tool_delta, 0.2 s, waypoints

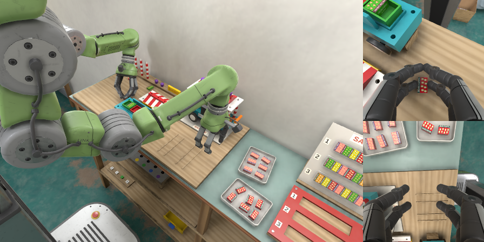R 124 608 539, 0 100 0, -66 0 -75, 50, tips 19 -33 147, 18 33 147, -18 33 147, -18 -33 147. L -239 691 888, -11 84 -53, -98 0 21, 0, tips 18 5 147, 18 -7 147, -18 -18 146, -18 15 146. Base. Camera 732, 3 69 72, 100 -4 0

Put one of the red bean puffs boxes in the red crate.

R500500500500500500501i500500500m500500500r500500500 L500500500t500497499i500505497m500504499r500495498 B500500500
